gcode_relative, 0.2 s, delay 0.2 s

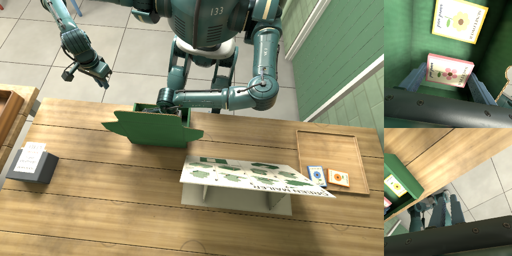R 375 -305 172, 0 0 -100, -17 -98 0, 12. L 414 -29 39, 0 0 -100, -98 -18 0, 81. Base. Camera 745 136 829, -39 -9 -91, -26 97 2

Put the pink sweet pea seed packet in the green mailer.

T2 G91 G1 X0.3 Y0.3 Z-3.8 A0.0 B0.0 C0.0 S93.6
